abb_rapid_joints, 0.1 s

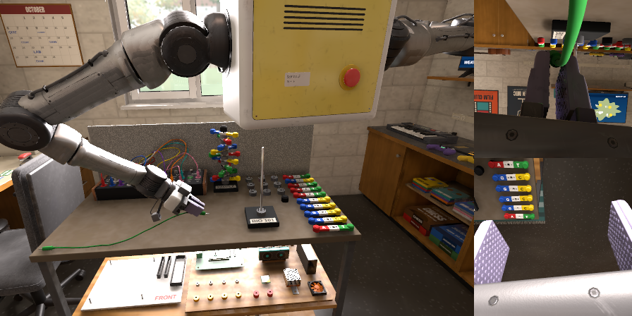R joints 124 84 -112 125 99 -98 40, 366 -420 471, 0 0 -100, 0 -100 0, 94. L joints 22 70 -88 117 110 -25 74, 181 225 92, -14 -77 -62, 96 -26 11, 10. Torso joints 510. Camera -514 268 528, 91 -23 -36, -25 -97 -1
T_ROB_R: MoveAbsJ [124.1,84.4,-112.2,124.7,99.3,-97.9,40.2], vmax, fine, tool0;
T_ROB_R: g_MoveTo 94.0;
T_ROB_L: MoveAbsJ [22.1,69.8,-87.6,116.9,110.1,-24.9,73.6], vmax, fine, tool0;
T_ROB_L: g_MoveTo 10.4;
Set_torso [510.0];

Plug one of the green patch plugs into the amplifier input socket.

T_ROB_L: MoveAbsJ [31.2,71.3,-90.1,122.1,91.6,-29.4,90.1], vmax, fine, tool0;
T_ROB_L: g_MoveTo 0.3;
